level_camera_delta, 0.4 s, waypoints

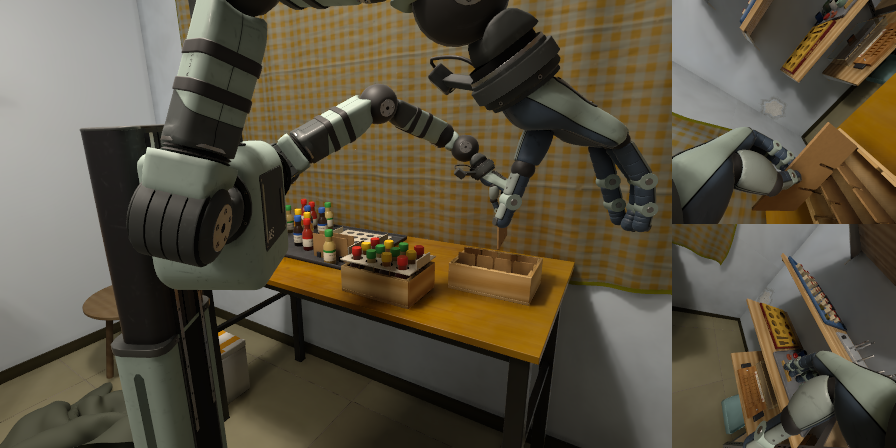R 194 93 332, 0 100 0, 100 0 -10, 81, tips 13 -10 103, 18 89 104, 3 90 105, -11 90 102. L 427 267 995, 6 100 -1, -88 6 48, 0, tips 13 -32 105, 21 -43 105, 6 -44 106, -8 -36 47. Base. Camera 472, -1 27 96, 100 4 0

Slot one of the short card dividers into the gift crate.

R500500500 L529516481500510499501t501490497i498504498m499505498r500500500 B500500500
